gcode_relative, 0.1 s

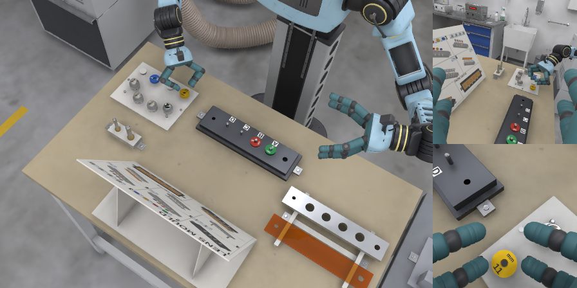R 390 -151 65, 42 57 -70, 81 -59 0, 30, tips 19 -23 109, 19 23 109, -19 23 109, -19 -23 109. L 405 297 319, 35 -93 -13, -92 -36 14, 112, tips 19 66 131, 19 -66 131, -19 -66 131, -19 66 131. Base. Camera 992 407 1201, -39 -29 -87, -60 80 1

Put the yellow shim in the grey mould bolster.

T1 G91 G1 X-0.4 Y0.1 Z-7.3 A0.0 B0.0 C0.0 S30.3
